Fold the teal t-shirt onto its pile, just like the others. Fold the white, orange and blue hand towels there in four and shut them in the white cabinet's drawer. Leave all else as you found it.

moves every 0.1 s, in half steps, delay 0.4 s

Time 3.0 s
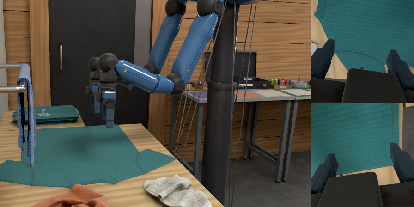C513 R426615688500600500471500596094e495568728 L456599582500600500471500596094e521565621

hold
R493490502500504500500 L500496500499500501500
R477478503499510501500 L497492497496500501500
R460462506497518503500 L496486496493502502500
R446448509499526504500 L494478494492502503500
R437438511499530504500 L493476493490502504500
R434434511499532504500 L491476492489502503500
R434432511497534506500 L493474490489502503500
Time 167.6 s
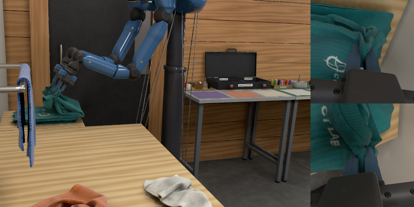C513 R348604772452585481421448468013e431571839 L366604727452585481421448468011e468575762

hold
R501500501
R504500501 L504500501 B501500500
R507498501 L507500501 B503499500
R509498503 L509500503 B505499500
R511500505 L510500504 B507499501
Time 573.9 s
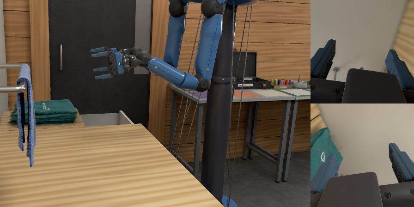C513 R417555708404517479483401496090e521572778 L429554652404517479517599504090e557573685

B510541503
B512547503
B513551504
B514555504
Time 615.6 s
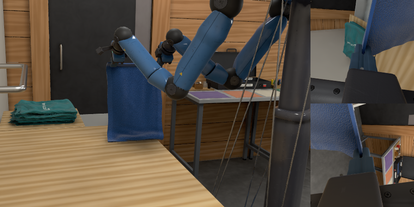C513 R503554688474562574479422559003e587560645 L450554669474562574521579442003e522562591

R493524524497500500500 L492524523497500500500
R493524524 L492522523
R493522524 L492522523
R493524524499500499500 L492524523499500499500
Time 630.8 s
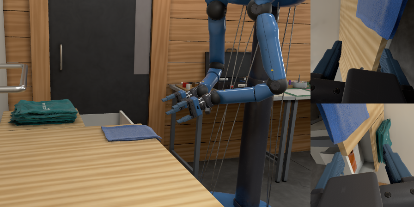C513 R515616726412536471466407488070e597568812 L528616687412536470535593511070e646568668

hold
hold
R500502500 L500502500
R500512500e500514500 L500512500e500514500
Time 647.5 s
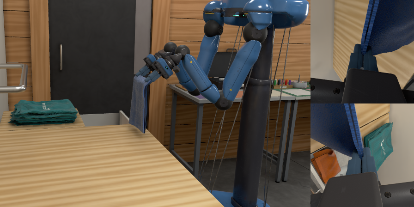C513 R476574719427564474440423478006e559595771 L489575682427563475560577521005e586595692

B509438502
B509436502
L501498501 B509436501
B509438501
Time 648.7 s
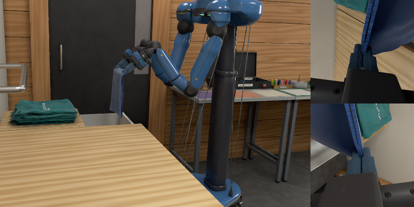C513 R439575789428564473440423478006e522595843 L453575752427563474560577522005e550595764

hold
hold
hold
hold
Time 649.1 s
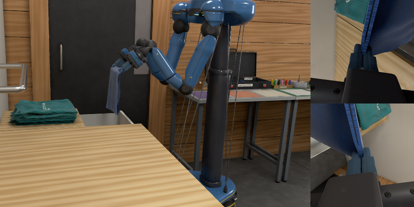C513 R434575798428564473440423478006e518595850 L448575761427563474560577522005e546595771

hold
hold
hold
hold
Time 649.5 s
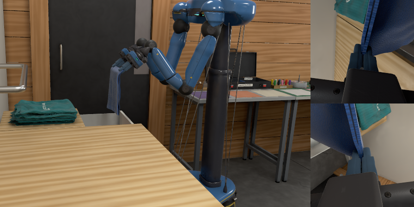C513 R435575797428564473441423477006e518595850 L449575760427563474559577522005e546595771

hold
hold
hold
hold
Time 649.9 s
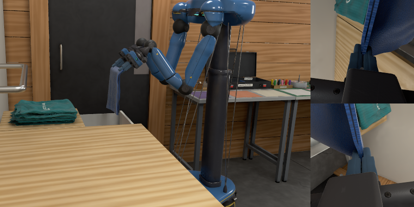C513 R435575798428564473440423477006e518595850 L448575761427563474559577522005e546595771

R500500500
hold
R501502501 L501502499
R503506503 L503508500
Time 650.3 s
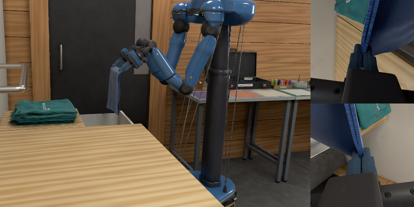C513 R435575797428564473441423477006e518595850 L449575761427563474559577522005e546595771

R504512501 L504512501
R504514501 L504514501
R504516501501500499500 L506516500500500497500
R507520501 L506518500
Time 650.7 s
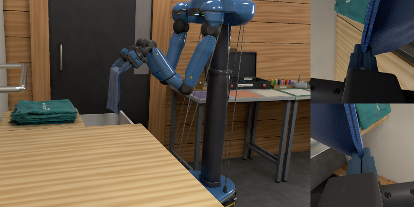C513 R435575797428564473441423477006e518596850 L449575760427563474559577522005e547596771

R507522501500502497500 L506522500501500499500
R507524501 L507526501503500497500
R509528503501500499500 L509526503
R509530503503500497500 L510528501500500497500
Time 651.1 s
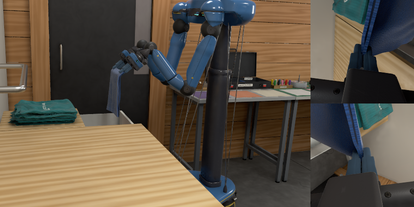C513 R436578797428564473440423477006e520596851 L449578761428564474560577522005e549596771

R510530501 L510532501
R510532501500502497500 L508532500500500497500
R511534503 L510534501501500496500
R509534503501500496500 L510534501
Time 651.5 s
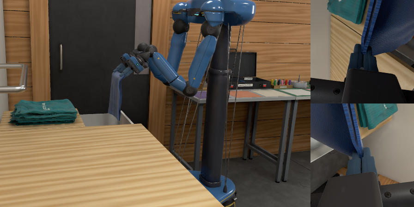C513 R437584798429565474439424477006e524598855 L451584761429565475561576523005e554598770

R509536503 L507534501501502496500
R509534503 L506532500
R507534501501500499500 L506534500
R504536501 L504536501501500499500
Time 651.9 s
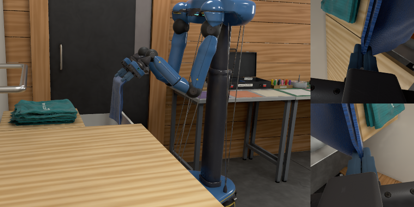C513 R440592798430567475437425477006e528599858 L453592761430567475563574523005e560599770

R501534501500502497500 L503534500
R501534501 L503536500500500497500
R500534500501500499500 L500534500
R496534499 L496532499501500499500
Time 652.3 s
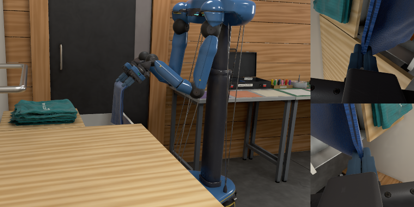C513 R441600798431568475436427477006e532600862 L454600761431568476564573523005e564600769

R493534499500500497500 L494532497
R490530496501500496500 L490532496500500497500
R486528495 L484530493501500496500
R479526493501500499500 L480526492
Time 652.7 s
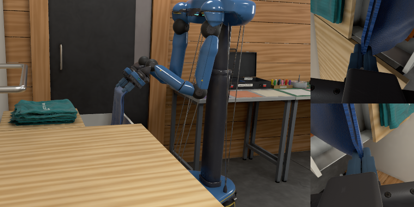C513 R441608798432569476435428477006e533600863 L454608761432569476565572523005e567600769

R476524493 L477522492500500497500
R474520492500500497500 L474518492
R483512495 L482514493
R491504497 L494506497501500499500
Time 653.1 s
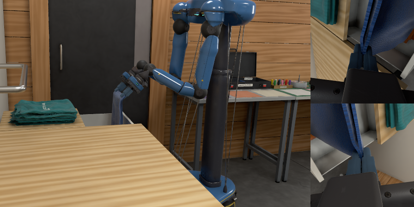C513 R439614797433570476434429477006e533600863 L452614761433570477566571523005e566600769

hold
hold
hold
hold
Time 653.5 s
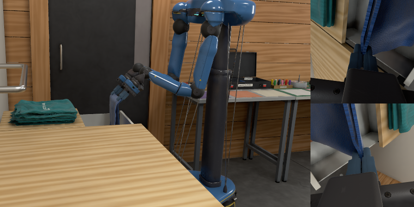C513 R434618796434571476433430476006e530599860 L446619759434571477567570523005e562599769

hold
R500500503
hold
R500498503
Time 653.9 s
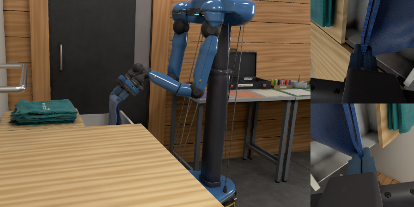C513 R434618796434571476433430476006e530599860 L447618759434571477567570524005e562599769

hold
hold
hold
R487506496501500499500 L487504493
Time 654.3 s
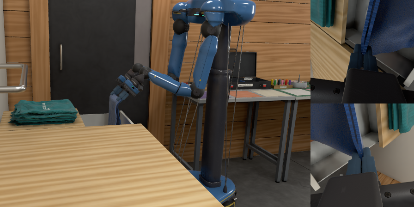C513 R434618796434571476433430476006e530599861 L447618759434571477567570524005e562599769

R474510492 L474510489500498497500
R467512491503500497500 L467514488
R466514489 L467514488500500497500
R469516489 L470516488
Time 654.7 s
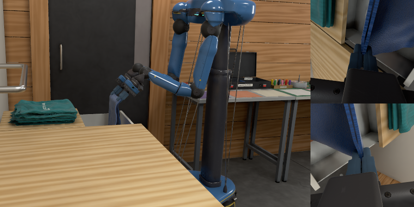C513 R433619796434571476433430476006e529599860 L446619759434571477567570524005e561599769

R472516492501500499500 L473516488501500499500
R473516491500500497500 L474518489501500496500
R473518491500502497500 L474518489
R473522493 L476522490
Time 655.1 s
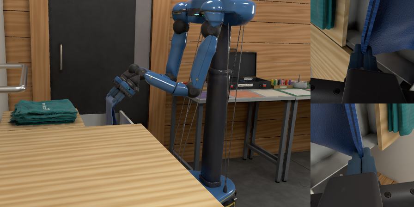C513 R426622793435573477432431475006e524598856 L439622756435573477568569524005e554598769

R473522493501500499500 L476524490501500499500
R474522492503500497500 L474522489500500497500
R474522492 L474520489500500497500
R474522492501500499500 L476522490
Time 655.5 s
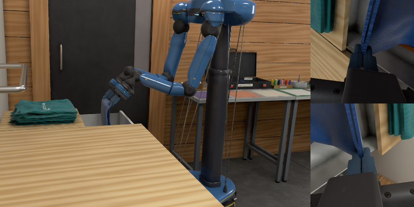C513 R421625791436574477430432476006e520597854 L434625754436574478570568524005e550597768

R474522492 L476524490500498497500
R473522493501500499500 L476524490
R473522493500500497500 L474522489501500499500
R474522492500500497500 L474522489
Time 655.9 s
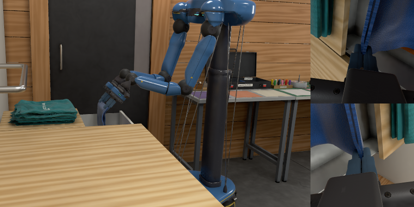C513 R415631789438575478429434475006e514594850 L428631752437575478571566525005e543594767

R474522492 L476522490500500497500
R474520492501500499500 L476522490500500497500
R477520492 L479520490500500497500
R480518495501500499500 L480518492
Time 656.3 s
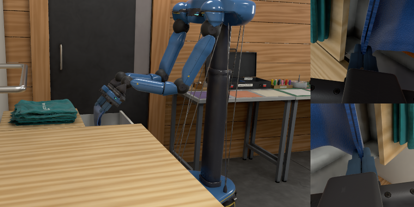C513 R409635787438576478429435475006e510592848 L422635750438575478571566525005e539592767

R480516495 L483516492501500499500
R483516495 L484516493
R484512496501500499500 L484514493500500497500
R487512496 L487512493
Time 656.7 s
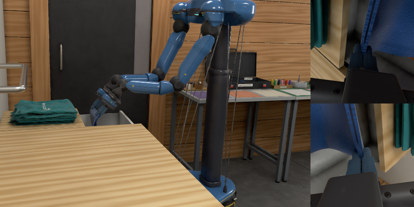C513 R403641785440577478428436474006e503588844 L416641748439576479572564525005e531588766

R487510496 L489510495
R490508499 L493510496
R490506499 L493506496
hold
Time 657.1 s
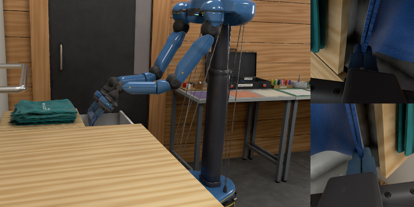C513 R400644784440577478427436474006e499585841 L413644747440577479573564526005e526585765

hold
L501500499
hold
hold
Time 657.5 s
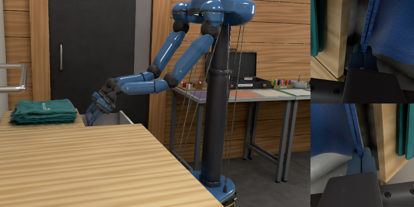C513 R397646783440577479427437474006e497584840 L411646746440577479573563526005e524584764

R510498504501502496500 L509498503501500496500
R518498507503502494500 L518498507501500493500
R528500511503500491500 L530500509503498491500
R537502514504500490500 L537502511504498490500
R538504515505502489500 L538504512503500489500
R538510515505502489500 L540508514503500489500
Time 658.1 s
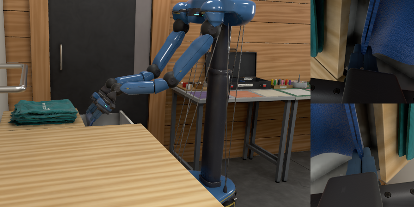C513 R398646783441578479426437474006e497584840 L411646746441578479574563526005e524584764

R537516514504500490500 L538514512503500489500
R537522514504500490500 L536518512503500489500
R536522512504500490500 L536520512504500490500
R536524512504500490500 L537522511504500490500
